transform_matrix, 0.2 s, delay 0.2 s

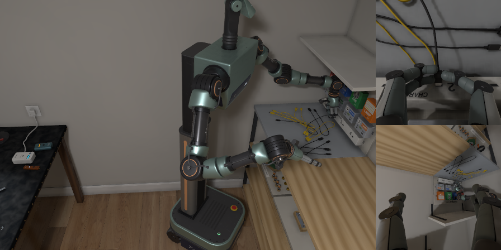R 477 -176 312, 30 76 -58, -93 36 0, 126, tips 0 -75 146, 12 74 147, -12 74 147. L 519 602 45, 12 6 -99, -51 86 -1, 8, tips 0 14 129, 12 -9 129, -12 -13 131. Base. Camera 537 -1135 1096, -42 68 -60, 85 52 0
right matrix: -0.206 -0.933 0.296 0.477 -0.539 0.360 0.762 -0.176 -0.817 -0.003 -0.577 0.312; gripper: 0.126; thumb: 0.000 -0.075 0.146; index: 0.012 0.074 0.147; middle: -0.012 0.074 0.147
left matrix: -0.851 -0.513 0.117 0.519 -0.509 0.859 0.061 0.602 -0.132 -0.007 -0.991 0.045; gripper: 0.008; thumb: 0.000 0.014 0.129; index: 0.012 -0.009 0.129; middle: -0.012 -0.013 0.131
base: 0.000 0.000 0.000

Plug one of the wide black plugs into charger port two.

right matrix: -0.206 -0.933 0.296 0.477 -0.539 0.360 0.762 -0.177 -0.817 -0.002 -0.577 0.312
left matrix: -0.850 -0.513 0.117 0.524 -0.509 0.858 0.062 0.606 -0.133 -0.007 -0.991 0.046; gripper: 0.000; thumb: 0.000 -0.005 0.115; index: 0.012 0.004 0.121; middle: -0.012 0.006 0.120
